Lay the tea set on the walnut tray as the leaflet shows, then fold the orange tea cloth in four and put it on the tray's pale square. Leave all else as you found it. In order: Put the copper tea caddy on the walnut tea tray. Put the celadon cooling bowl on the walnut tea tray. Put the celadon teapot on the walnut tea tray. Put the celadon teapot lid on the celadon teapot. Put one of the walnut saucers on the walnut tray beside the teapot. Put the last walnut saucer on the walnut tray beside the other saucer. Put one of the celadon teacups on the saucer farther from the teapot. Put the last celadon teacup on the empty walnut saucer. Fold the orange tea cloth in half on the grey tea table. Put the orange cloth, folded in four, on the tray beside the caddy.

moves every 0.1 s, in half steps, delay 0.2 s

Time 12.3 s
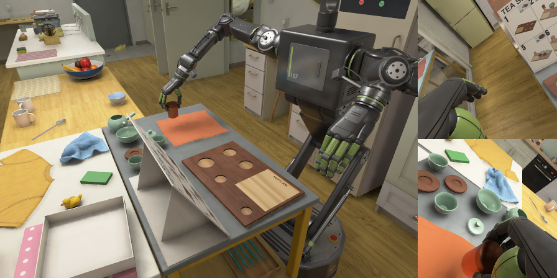C531 R450641554501600500409501458043t515518624i521576625m504577625r488570622l472572609e516562618 L571602389500600499580500560096t515512623i521394624m504394625r487393622l472396602e666569396

R547496397500490500500
R547496397500490500500
R547496399500490500500
R549494397500490500500
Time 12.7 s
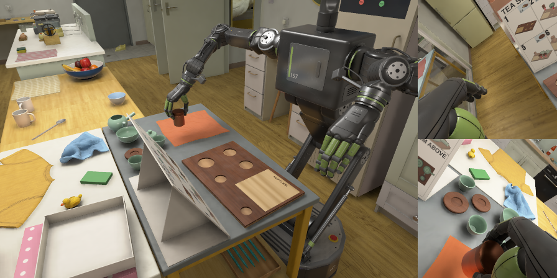C531 R460641531502600500413501452043t515518624i521576625m504577625r487570622l472572609e509574612 L571602389500600499580500560096t515512623i521394624m504394625r487393622l472396602e666569396

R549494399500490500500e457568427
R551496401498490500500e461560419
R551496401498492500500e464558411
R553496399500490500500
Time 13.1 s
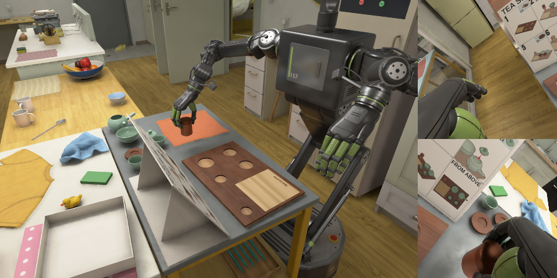C531 R470640509502600500416501445043t515518624i521576625m504577625r487570622l472572609e500589599 L571602389500600499580500560096t515512623i521394624m504394625r487393622l472396602e666569396

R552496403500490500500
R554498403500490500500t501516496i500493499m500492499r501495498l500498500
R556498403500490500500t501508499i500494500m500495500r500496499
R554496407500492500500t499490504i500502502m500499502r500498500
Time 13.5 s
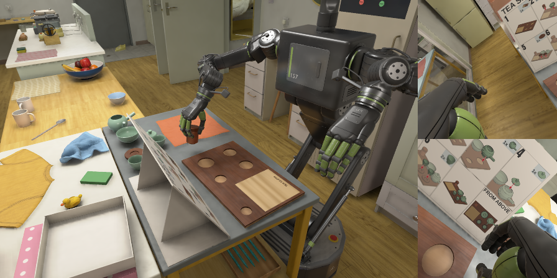C531 R481639487502600500420501439019t515534621i521566623m504569624r487570622l472572609e493602578 L571602389500600499580500560096t515512623i521394624m504394625r487393622l472396602e666569396

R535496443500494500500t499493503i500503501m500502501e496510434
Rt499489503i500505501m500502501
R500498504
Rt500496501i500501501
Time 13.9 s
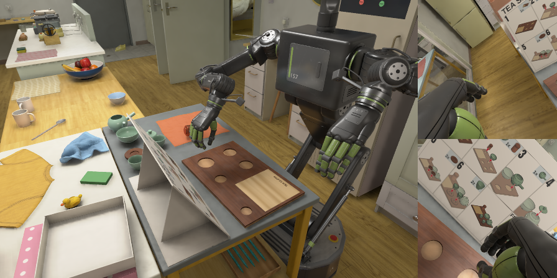C531 R492639468501600501424502434020t515532623i521565625m504567625r488567622l472570609e491607557 L571602389500600500580500560096t515512623i521394624m504394625r487393622l472396602e666569396

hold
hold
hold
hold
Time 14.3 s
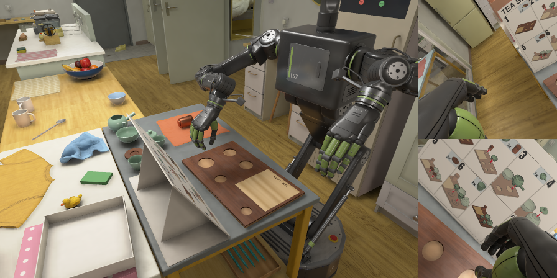C531 R492639469502600500424501434025t515527624i521567625m504567625r488568622l472570609e491607558 L571602389500600499580500560096t515512623i521394624m504394625r487393622l472396602e666569396

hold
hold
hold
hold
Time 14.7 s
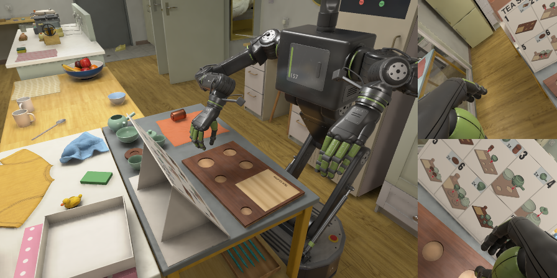C531 R492639468502600500424501434025t515527624i521567625m504567625r488568622l472570609e491607558 L571602389500600500580500560096t515512623i521394624m504394625r487393622l472396602e666569396

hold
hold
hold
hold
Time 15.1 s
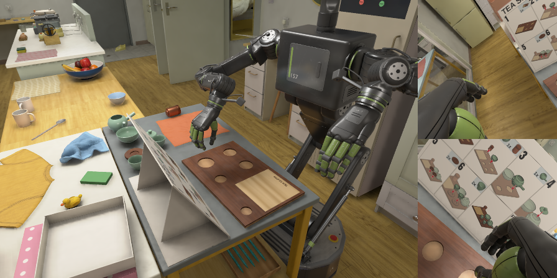C531 R492639468502600500424501434025t515527624i521567625m504567625r488568622l472570609e491607558 L571602389500600500580500560096t515512623i521394624m504394625r487393622l472396602e666569396

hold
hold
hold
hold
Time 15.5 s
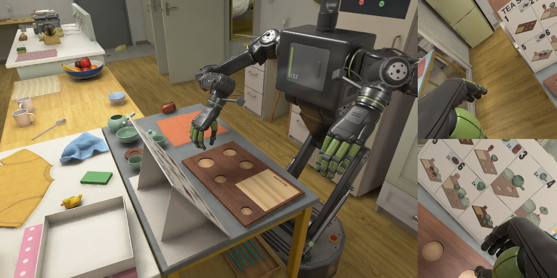C531 R492639469502600500424501434025t515527624i521567625m504567625r488568622l472570609e491607558 L571602389500600500580500560096t515512623i521394624m504394625r487393622l472396602e666569396

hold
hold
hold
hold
